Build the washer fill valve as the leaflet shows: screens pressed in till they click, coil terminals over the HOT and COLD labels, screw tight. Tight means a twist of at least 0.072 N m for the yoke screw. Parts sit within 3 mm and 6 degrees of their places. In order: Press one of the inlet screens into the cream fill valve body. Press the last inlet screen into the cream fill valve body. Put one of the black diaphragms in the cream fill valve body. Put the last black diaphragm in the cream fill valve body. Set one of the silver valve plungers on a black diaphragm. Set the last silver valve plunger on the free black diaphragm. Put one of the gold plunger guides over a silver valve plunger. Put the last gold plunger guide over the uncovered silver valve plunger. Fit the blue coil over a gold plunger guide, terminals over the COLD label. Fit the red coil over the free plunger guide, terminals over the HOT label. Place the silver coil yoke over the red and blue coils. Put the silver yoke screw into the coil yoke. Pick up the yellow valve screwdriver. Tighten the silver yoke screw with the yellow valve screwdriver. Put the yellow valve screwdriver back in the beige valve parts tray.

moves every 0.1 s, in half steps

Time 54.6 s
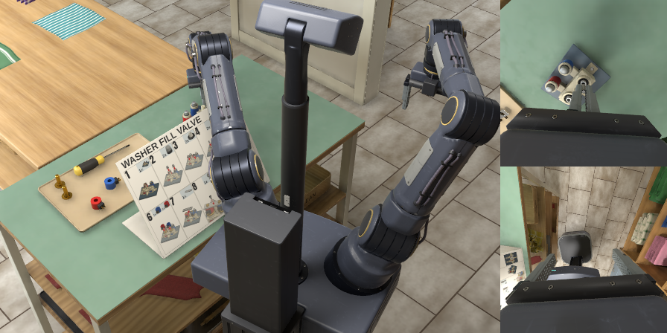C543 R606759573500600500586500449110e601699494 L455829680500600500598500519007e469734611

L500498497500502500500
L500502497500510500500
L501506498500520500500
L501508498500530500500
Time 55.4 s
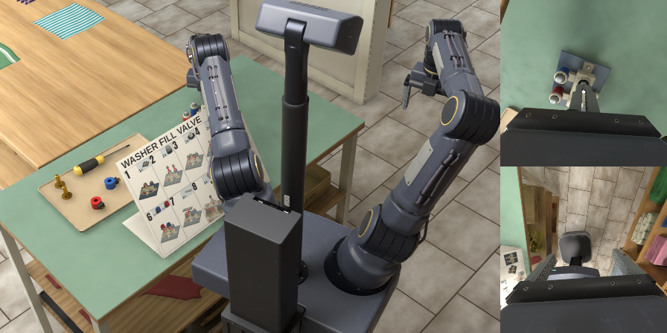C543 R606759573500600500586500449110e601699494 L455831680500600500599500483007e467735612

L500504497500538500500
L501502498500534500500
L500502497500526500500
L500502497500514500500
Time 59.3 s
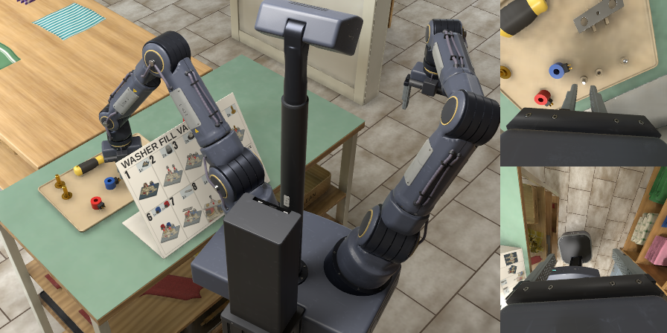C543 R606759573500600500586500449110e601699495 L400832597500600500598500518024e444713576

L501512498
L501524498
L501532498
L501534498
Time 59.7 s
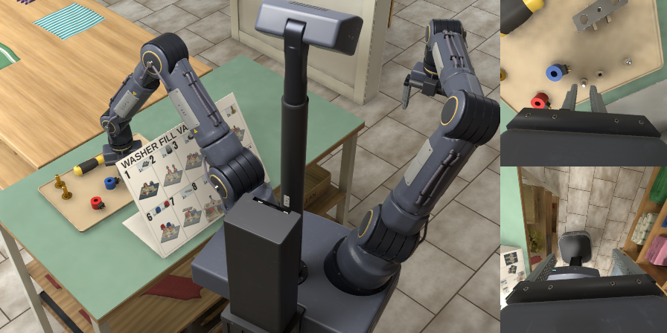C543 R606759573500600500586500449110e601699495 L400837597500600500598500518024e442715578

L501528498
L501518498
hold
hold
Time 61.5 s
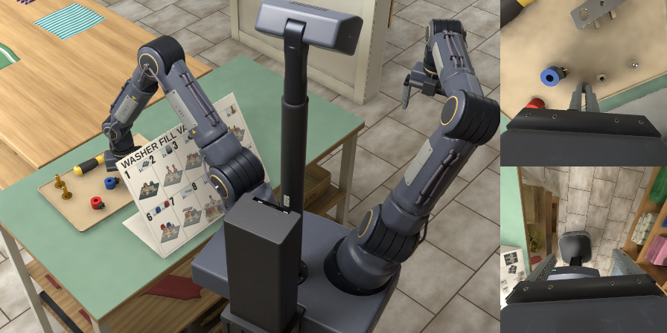C543 R606759573500600500586500449110e601699495 L400842597500600500598500518007e440718580

L503462500
L514450515
L533454544
L549466568
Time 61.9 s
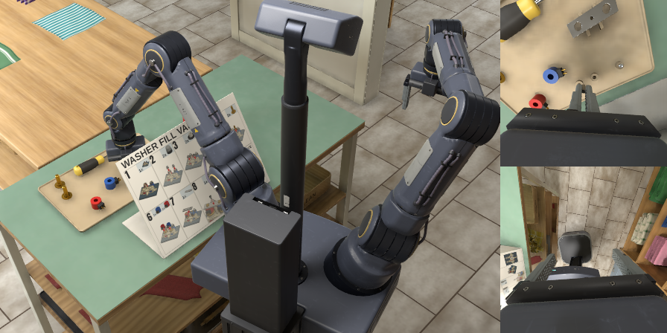C543 R606759573500600500586500449110e601699495 L403833602500600500598500518007e445713578

L558476580
L560484584
L562486585
L562486585
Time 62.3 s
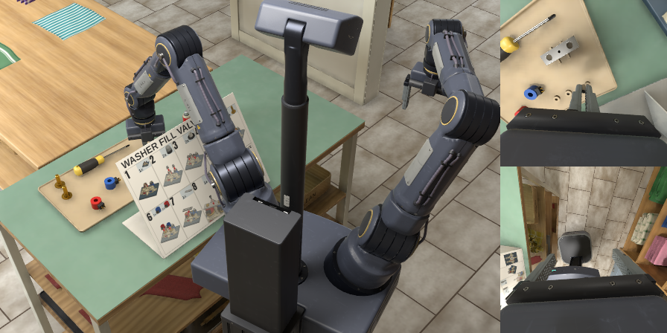C543 R606759573500600500586500449110e601699495 L416829621500600500598500518007e452712582

L560486584
L559486585
L560486584
L562484585
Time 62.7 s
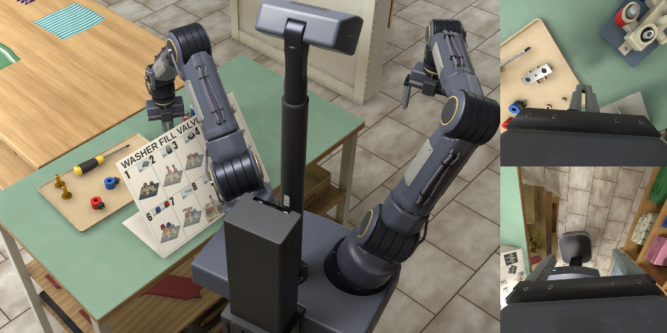C543 R606759573500600500586500449110e601699494 L429827639500600500598500519007e457714589

L562486585
L562486585
L562486585
L557494579
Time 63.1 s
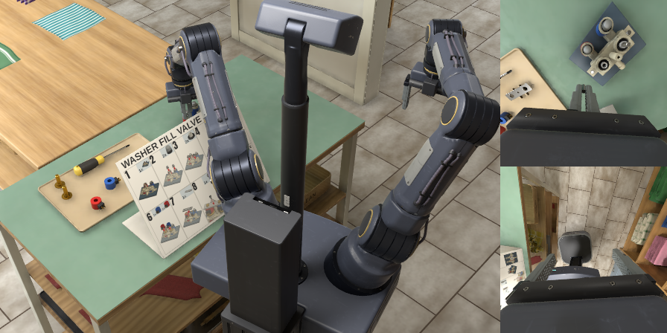C543 R606759573500600500586500449110e601699494 L442824658500600500598500519007e463719598

L546508563
L529518538
L515524516
L503518500
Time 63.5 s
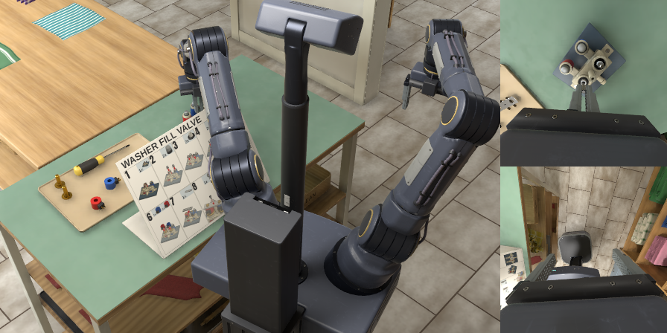C543 R606759573500600500586500449110e601699494 L449827668500600500598500519007e467726605

hold
hold
hold
L501498498
L501498498500502500500
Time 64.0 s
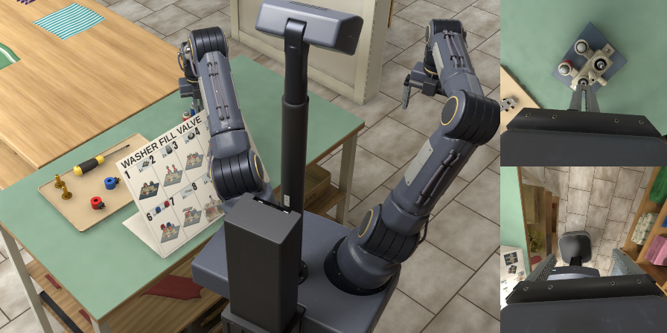C543 R606759573500600500586500449110e601699494 L449829668500600500598500519007e466726605

L500502497500510500500
L500506497500520500500
L500506497500530500500
L500504497500536500500
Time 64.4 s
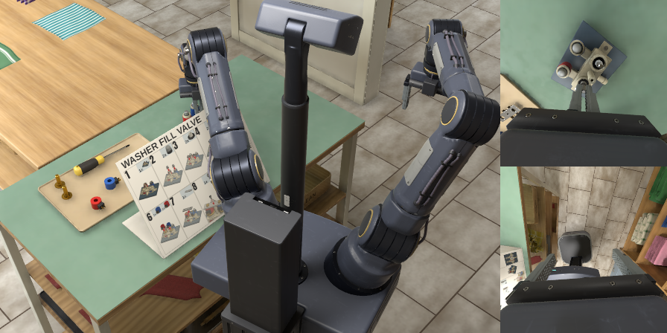C543 R606759573500600500586500449110e601699494 L449830668500600500600500505007e465727605

L500502497500538500500
L500502497500538500500
L500502497500538500500
L501502498500536500500
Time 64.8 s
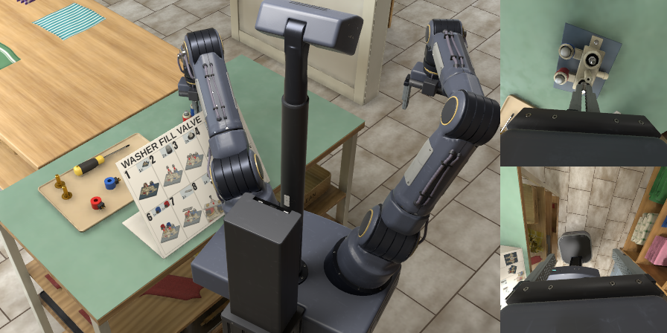C543 R606759573500600500586500449110e601699494 L449831668500600499598500479007e463727605

L500504497502532501500
L500504497502528501500
L501500498500516500500
hold
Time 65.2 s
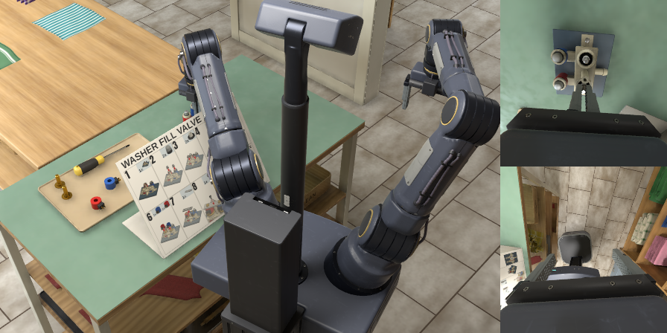C543 R606759573500600500586500449110e601699494 L449832668500600500590500457007e462728605

hold
hold
L501498496500500500517
hold
L500498497
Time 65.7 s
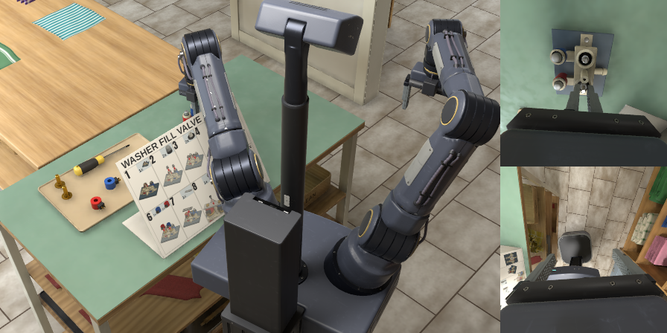C543 R606759573500600500586500449110e601699494 L449832668500600499590500457021e462728605

hold
hold
hold
L500484497
L496460495
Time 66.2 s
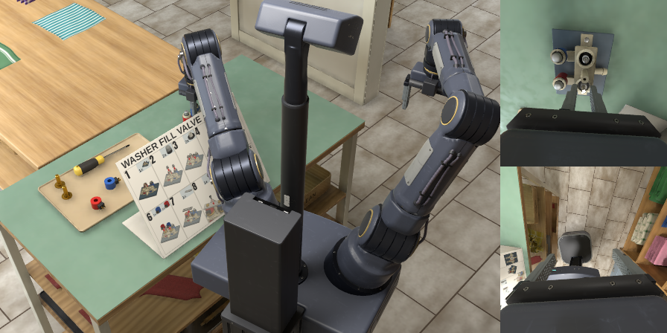C543 R606759573500600500586500449110e601699494 L449831668500600499590500457024e462728605

L477454478503494500500
L445470453500488500500
L421486432500484500500
L414496427500482500500
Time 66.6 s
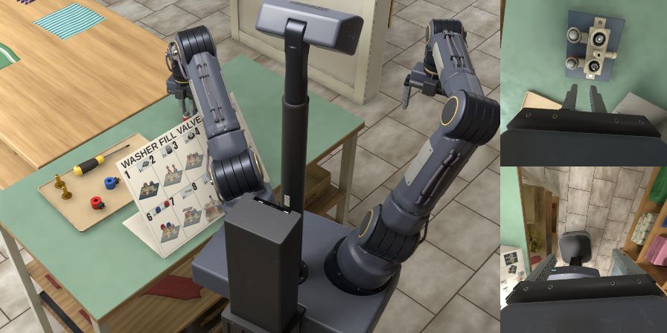C543 R606759573500600500586500449110e601699494 L438825659500600500593500464024e458721598

L414500427500480500500
L413502426500480500500
L413502426500482500500
L413502426500482500500
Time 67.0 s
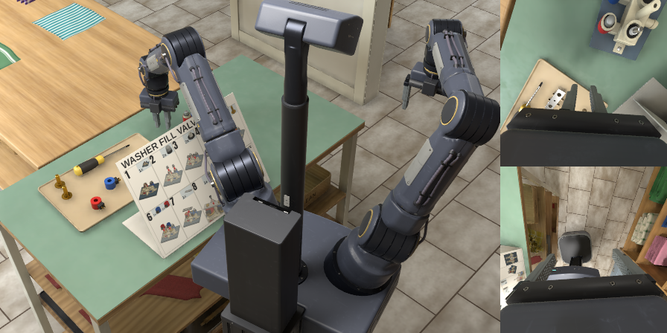C543 R606759573500600500586500449110e601699494 L420825644500600500597500478024e451718591

L413502426500482500500
L413502426500482500500
L413500426500480500500
L414500427500480500500
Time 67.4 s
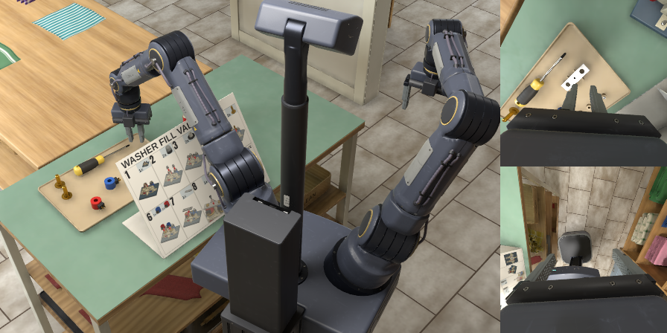C543 R606759573500600500586500449110e601699494 L401826629500600500600500492024e445719586

L413502426500482500500
L413502426500482500500
L414502427499482502500
L414502427499482502500
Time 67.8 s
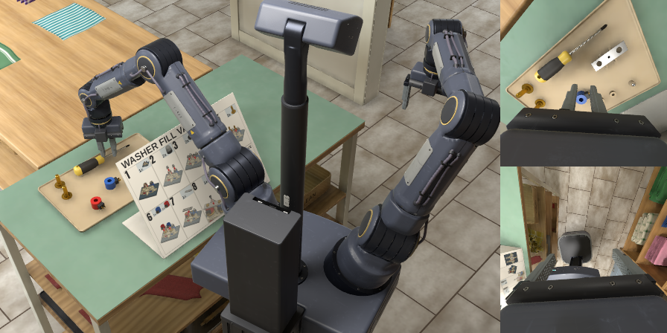C543 R606759573500600500586500449110e601699495 L381827613500600500600500506024e437722583

L419504431500482500500
L426510436502484501500
L444518451502488501500
L470524473
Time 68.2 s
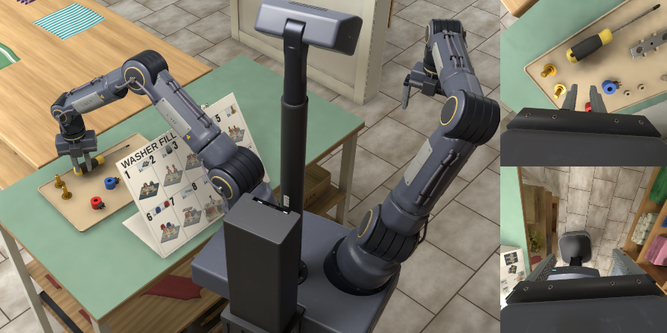C543 R606759573500600500586500449110e601699495 L365830600500600500598500517024e428728580

L491522491500498500500
hold
hold
hold
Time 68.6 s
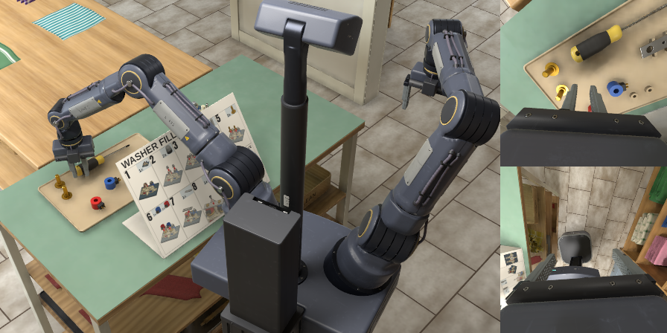C543 R606759573500600500586500449110e601699495 L364833599500600500598500518024e426731580

hold
L477488501
L449478502
L426474503
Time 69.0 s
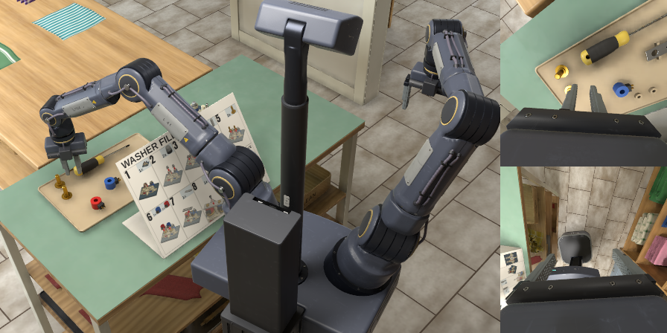C543 R606759573500600500586500449110e601699495 L359830600500600500598500518024e424733580

L414482506
L436518503
L466550500
L487554501500500503500
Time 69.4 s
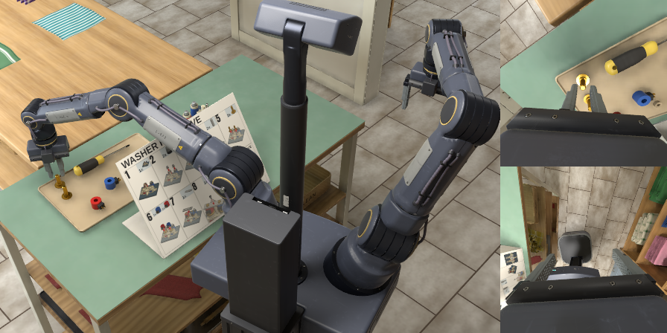C543 R605759573500600500586500449110e601699495 L345835601501600500598499518024e415748579

L497536500
L501518498
hold
L501500498
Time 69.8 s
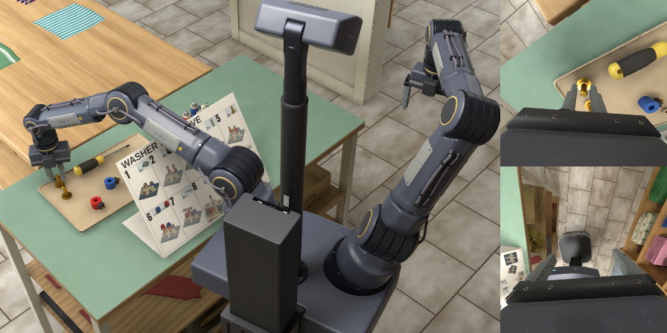C543 R606759573500600500586500449110e601699494 L345839601500600500598500518024e414751580

hold
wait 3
L500498497500500500476
hold
hold
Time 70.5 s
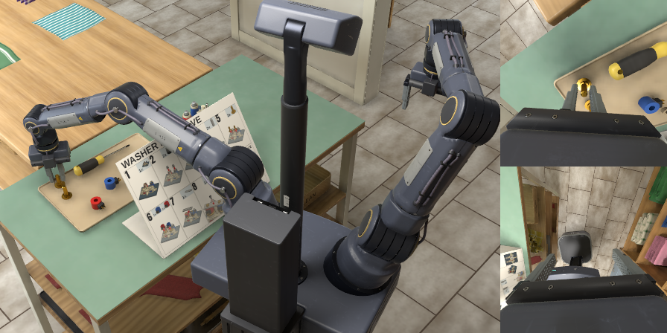C543 R606759573500600500586500449110e601699495 L345839601500600500598500518015e414751580

hold
hold
hold
L504484498
L504462501
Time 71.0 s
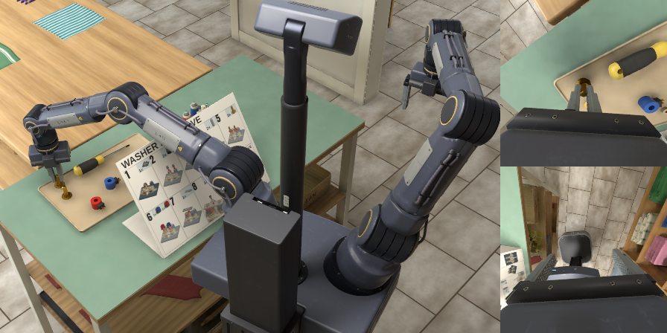C543 R606759573500600500586500449110e601699494 L345838601500600500598500518012e415750580

L517444510
L542438528
L566448546
L580470553
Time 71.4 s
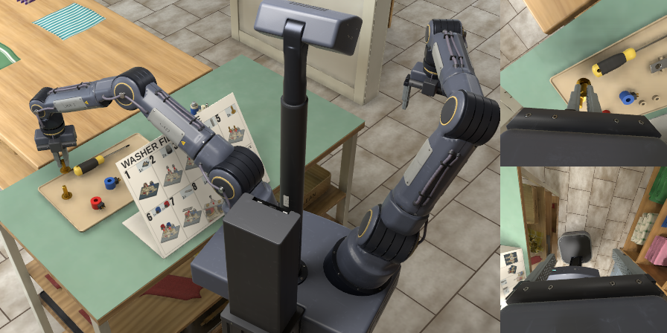C543 R606759573500600500586500449110e601699494 L353827607499600500598501518012e422739582

L588484559
L588488562
L590488563
L588488562
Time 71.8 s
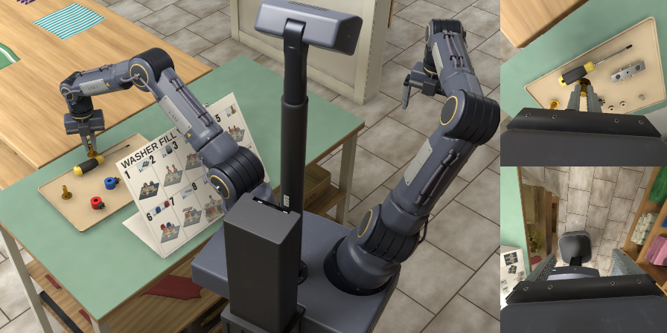C543 R606759573500600500586500449110e601699495 L372824621499600500598501518012e433729587

L590488561
L590490561
L591490562
L590488563
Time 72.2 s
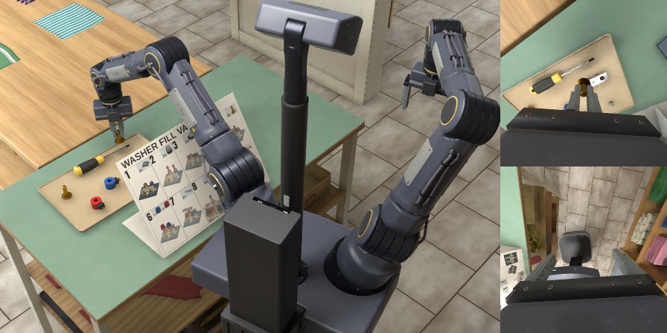C543 R606759573500600500586500449110e601699495 L391822635499600500598501518012e443724590

L590488563
L588488559
L590488561501500498500
L588488559
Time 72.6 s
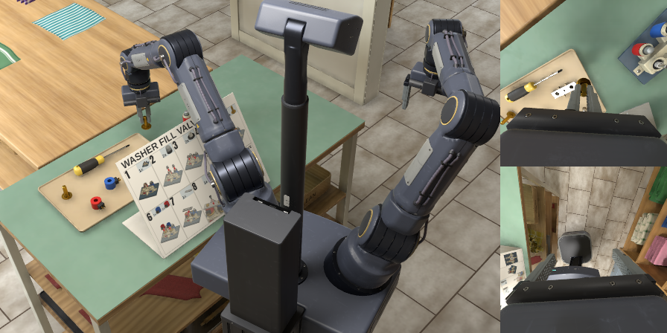C543 R606759573500600500586500449110e601699494 L411820649499600500598500519012e451722594

L587490561
L588490562
L590488563
L590488561
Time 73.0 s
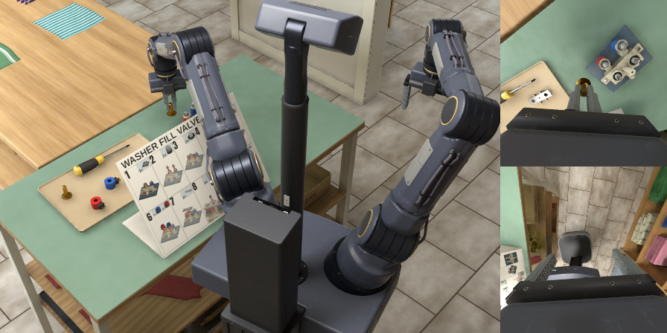C543 R606759573500600500586500449110e601699494 L430818663500600500598500519012e459723599

L591488562
L591488562
L580496556
L569510548
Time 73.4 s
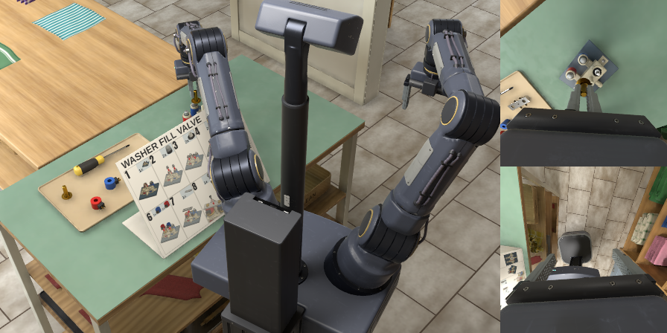C543 R606759573500600500586500449110e601699494 L449817676500600500598500519012e467727606

L545520530
L521524513
L506518499
L501508496
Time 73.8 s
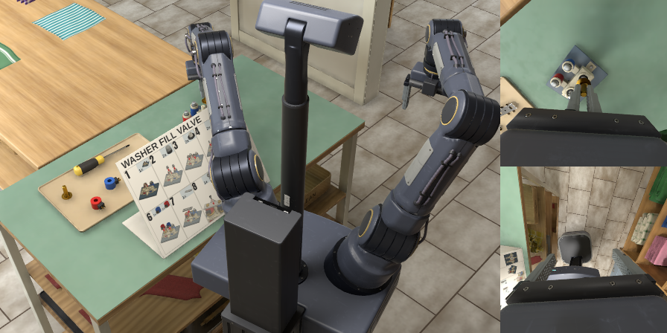C543 R606759573500600500586500449110e601699494 L455822681500600500598500519012e469732610

hold
hold
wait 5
L500508497
L500518497e507512510
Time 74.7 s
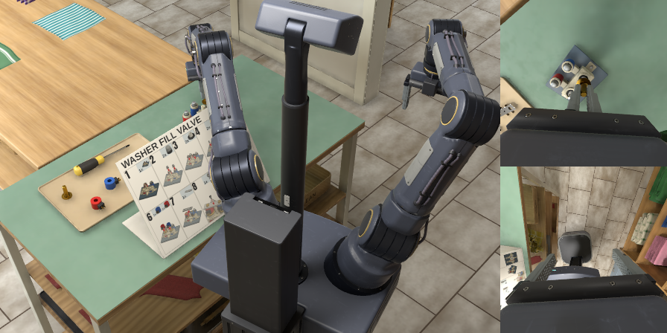C543 R606759573500600500586500449110e601699494 L455822680500600500598500518012e469732610

L500522497
L501518498500500500500
L501510496500504500500
L500504497500508500500
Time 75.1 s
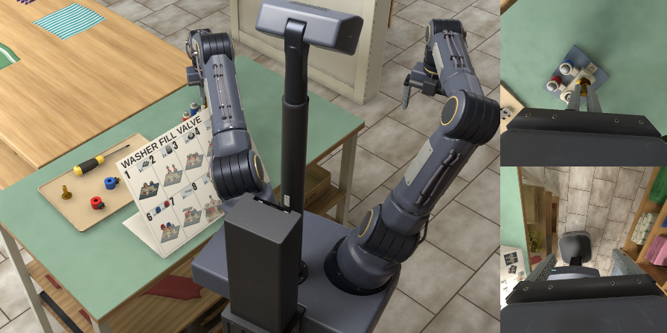C543 R606759573500600500586500449110e601699494 L455827680500600500598500517012e470734611

L501502498500514500500
L501502498500520500500
L501500498500526500500
L498498499500526500500
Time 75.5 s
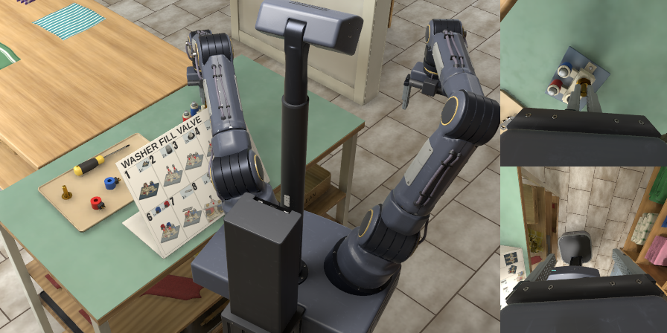C543 R606759573500600500586500449110e601699494 L455828681500600500600500506012e469735612

L500498497500528500500
L499498494500528500500
L501498496502528501500
L502498497502526501500
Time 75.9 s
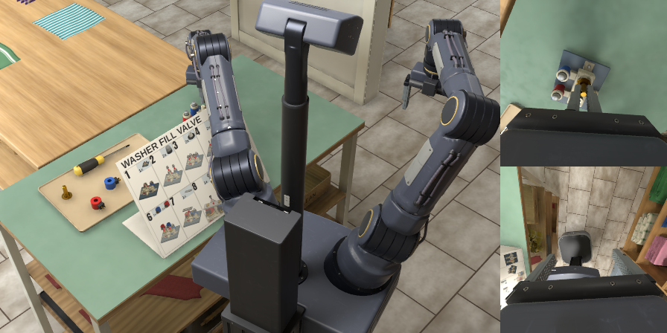C543 R606759573500600500586500449110e601699494 L454828680500600500598500482012e468734611

L502500497500526500500
L501500498500526500500
L500502500500526500500
L500502497500524500500
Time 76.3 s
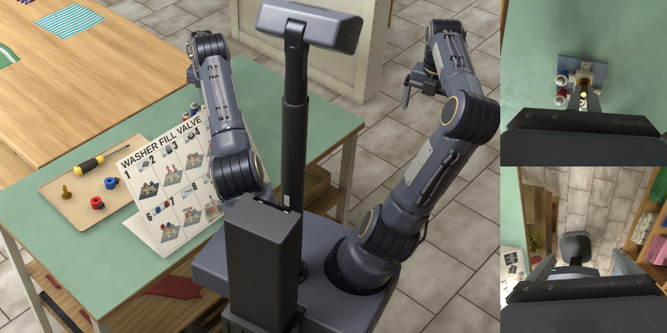C543 R606759573500600500586500449110e601699494 L455828681500600500593500463012e467735611

L500502497500518500500
L501502498501512498500
hold
hold
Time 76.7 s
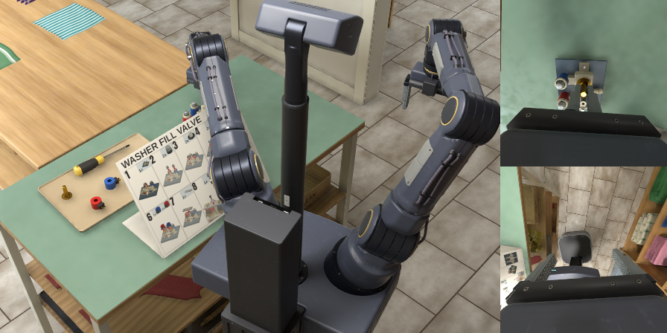C543 R606759573500600500586500449110e601699494 L455829681500600500589500454012e466735611

hold
L500498497500500500514
L500498497500500500513
hold
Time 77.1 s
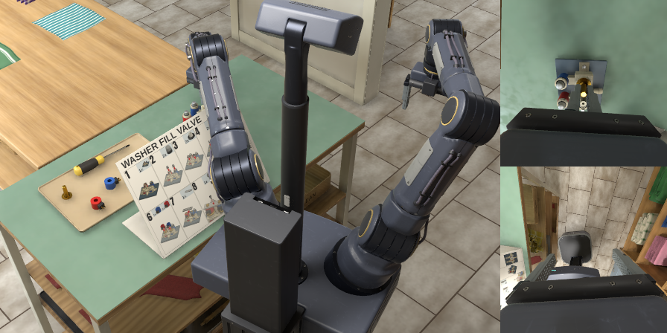C543 R606759573500600500586500449110e601699494 L455829681500600500589500454013e466735611

hold
hold
hold
L501484496
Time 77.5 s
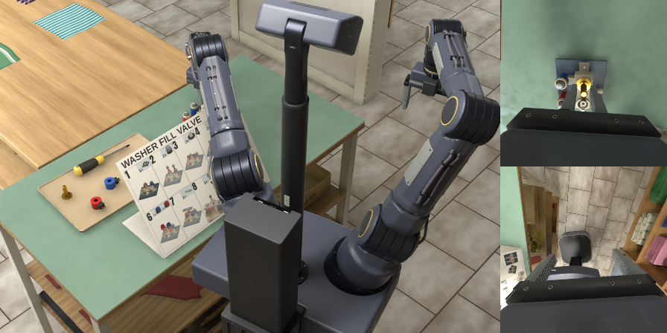C543 R606759573500600500586500449110e601699494 L455829680500600500589499454025e466735611

L499462494
L483450483502498501500
L460454460500492500500
L438470440500488500500
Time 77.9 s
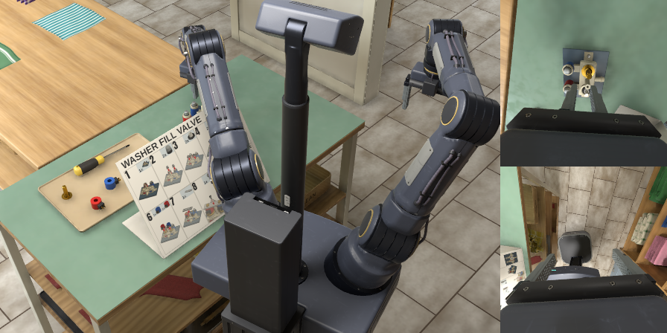C543 R606759573500600500586500449110e601699494 L449820675500600500591500458025e464729607

L428490430500486500500
L421502425500486500500
L422506428500486500500
L422504428500484500500
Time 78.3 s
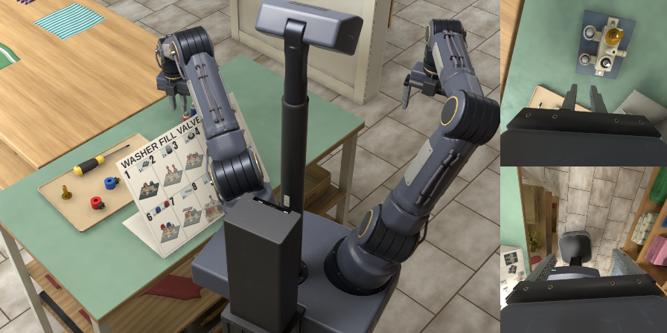C543 R606759573500600500586500449110e601699494 L432821660500600500595500468025e457722598

L421504425499484502500
L420504424499486502500
L421504425500486500500
L421504425500484500500
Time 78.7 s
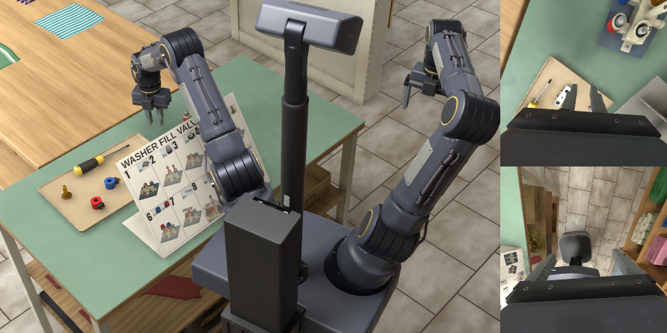C543 R606759573500600500586500449110e601699494 L414822644500600500598500479025e451719591

L421504425500484500500
L421504425500484500500
L421504425500486500500
L422504428500486500500
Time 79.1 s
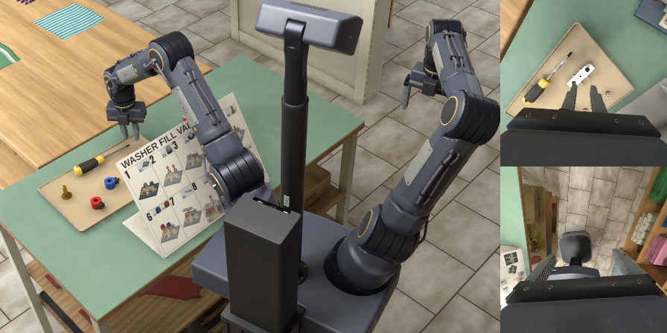C543 R606759573500600500586500449110e601699494 L399824630500600500599500489025e445719586

L420504427500484500500
L423506426500486500500
L423506426500486500500
L423504426500486500500
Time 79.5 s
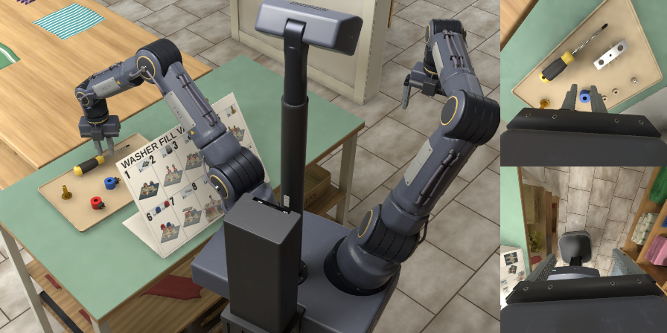C543 R606759573500600500586500449110e601699495 L380825613501600500600499501025e438722583

L420504424499484502500
L420504424499484502500
L420506424502484501500
L426508428502486501500
